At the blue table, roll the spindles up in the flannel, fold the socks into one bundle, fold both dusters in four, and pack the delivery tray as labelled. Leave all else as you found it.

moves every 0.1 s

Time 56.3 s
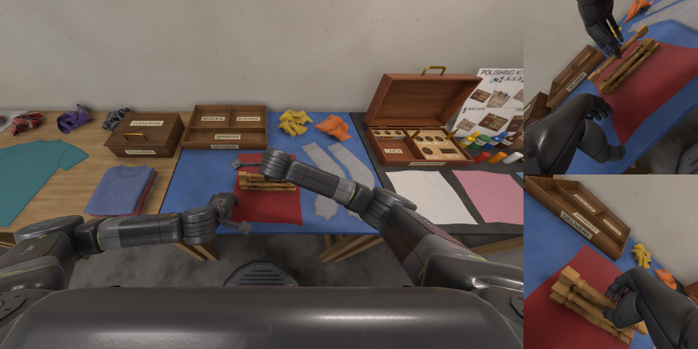C555 R504637343500600500500500600015t514532624i521562625m503562625r488560622l472560609e578604293 L473647309500600503482503402063t515492624i521415626m504415626r488414622l472412609e389599272 E500554

R501512499500500500500
R501508499
hold
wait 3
R501499500
R503499500 L502499500
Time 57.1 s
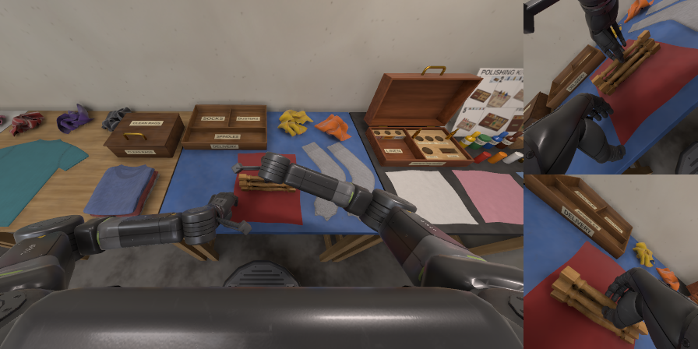C555 R504641343500600500500500600015t514532624i521562625m503562625r488560622l472560609e578605292 L473647309500600504482503402063t515492624i521415626m504415626r488414622l472412609e389599272 E500554

hold
hold
L501500499
hold
hold
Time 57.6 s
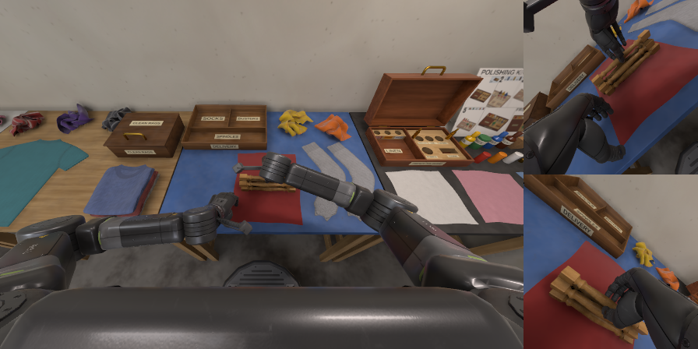C555 R505641343500600500500500600015t514532624i521562625m503562625r488560622l472560609e579605292 L473647309500600504482503402063t515492624i521415626m504415626r488414622l472412609e390599272 E500554

R500500500
R500501500500499500500
R500502499t500512497m501496499r500498499
R501502499500499500500
R501502500
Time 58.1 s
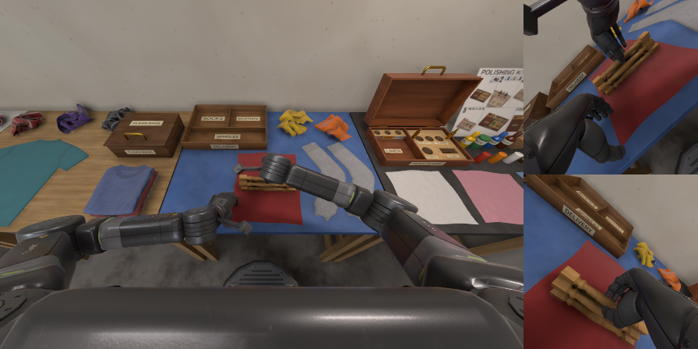C555 R505642343500600500499500600015t515532624i521562625m504561625r487560621l472560609e579605292 L473647309500600503482503402063t515492624i521415626m504415626r488414622l472412609e390599272 E500554

R501501500500499500500
R500501499
R500501499500499500500
R500501499
R501499499500500500500
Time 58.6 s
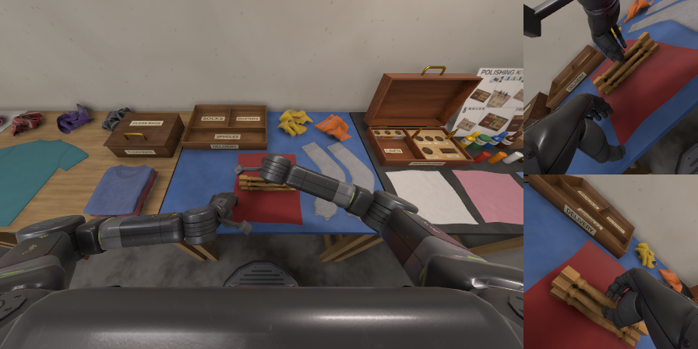C555 R505642343500600500498500600015t515532624i521562625m504561625r487560621l472560609e579605292 L473647309500600504482503402063t515492624i521415626m504415626r488414622l472412609e390599272 E500554

hold
hold
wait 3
Rt499509497i500495499m500497499r500499500 Lt500496500i500501500m500503500r500503500l500503500
R500499500t500503499i500498499m500499499 Lt500491500i500507500m500509500r500508500l500509500
Rt500499500i500501500m500501500r500501500l500501500 Lt500487500i500510500m500512500r500512500l500512500
